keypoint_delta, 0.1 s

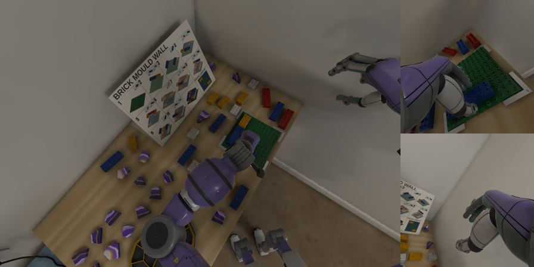R 318 370 259, -25 82 52, -35 -57 74, 48, tips 15 15 124, 24 78 125, 6 78 125, -10 40 66. L 168 718 204, -1 100 0, -56 0 -83, 36, tips 15 -20 124, 24 -71 125, 6 -71 126, -10 -42 56. Base. Camera 769, -2 94 35, 100 2 0

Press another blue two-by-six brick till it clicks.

R500500500501503496498498503t500500500i500499500m500500500r500500500 L490499487498499497503499504t500501500i500498500m500498500r500502507 B500500500
